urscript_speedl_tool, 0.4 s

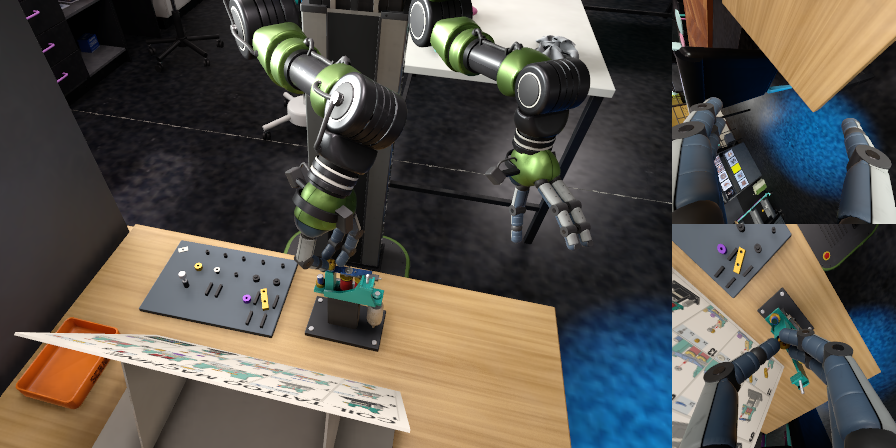R -5 510 420, 5 100 5, 75 -7 66, 4, tips 0 -13 144, 12 4 144, -12 12 146. L 343 525 480, 20 72 -66, -21 70 69, 126, tips 0 75 145, 12 -74 147, -12 -74 147. Base. Camera 1533, 1 72 69, 100 -1 0

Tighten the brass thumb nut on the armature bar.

speedl(in_tool([-0.006, 0.000, 0.004, 0.00, 0.11, -1.93]), a=5) # right
rq_move(241) # right
set_thumb([0.000, -0.016, 0.003]) # right
set_index([0.000, -0.001, 0.003]) # right
set_middle([0.000, -0.010, 0.000]) # right
speedl(in_tool([0.000, 0.000, 0.000, 0.00, 0.00, 0.00]), a=5) # left
rq_move(0) # left
set_thumb([0.000, 0.000, 0.000]) # left
set_index([0.000, 0.000, 0.000]) # left
set_middle([0.000, 0.000, 0.000]) # left
set_base([0.000, 0.000, 0.000])
